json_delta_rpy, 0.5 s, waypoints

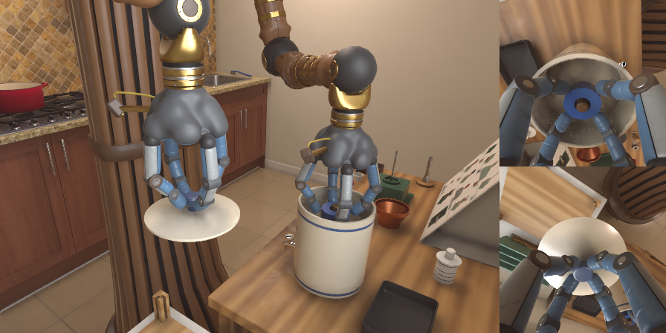R 502 -205 276, 0 0 -100, 0 100 0, 24, tips 0 -20 178, 21 2 179, 0 24 179, -23 2 179. L 580 95 182, 0 0 -100, -69 -72 0, 60, tips 0 40 178, 40 -1 178, 0 -40 178, -40 0 178. Base. Camera 951 -454 545, -71 59 -39, 64 77 1

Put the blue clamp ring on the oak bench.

{"right": {"position": {"x": -0.1, "y": 0.1, "z": 1.4}, "grip": 0.05, "thumb": {"thumb_x": 3.0, "thumb_y": 23.0, "thumb_z": -15.0}, "index": {"index_x": -22.1, "index_y": 1.0, "index_z": -12.1}, "middle": {"middle_x": -4.0, "middle_y": -33.0, "middle_z": -22.0}, "ring": {"ring_x": 32.0, "ring_y": 0.6, "ring_z": -20.9}}, "left": {"position": {"x": 0.2, "y": -0.1, "z": -1.7}, "rotation": {"roll": -0.2, "pitch": 0.2, "yaw": -55.9}, "grip": 0.32, "thumb": {"thumb_x": 0.0, "thumb_y": -0.1, "thumb_z": 1.1}, "index": {"index_x": -1.1, "index_y": 0.8, "index_z": 0.5}, "middle": {"middle_x": 0.0, "middle_y": 0.2, "middle_z": 0.5}, "ring": {"ring_x": -0.3, "ring_y": 0.0, "ring_z": 0.5}}, "base": {"forward": 0.1, "left": 0.0, "turn_left": 0.0}}
